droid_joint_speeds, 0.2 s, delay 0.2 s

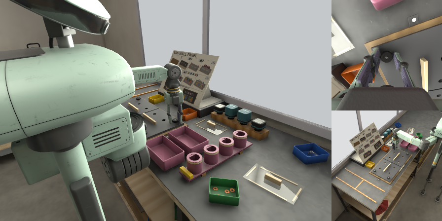R joints -92 109 88 105 70 87 -83, 606 295 49, 0 0 -100, -94 34 0, 37. Torso joints 581. Base. Camera 96 -447 514, 48 77 -42, 83 -55 -7

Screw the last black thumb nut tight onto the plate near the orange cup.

[0.01, -0.06, -0.06, -0.01, 0.06, 0.09, -1.70, 0.69, -0.006, 0.000, 0.000, 0.00]
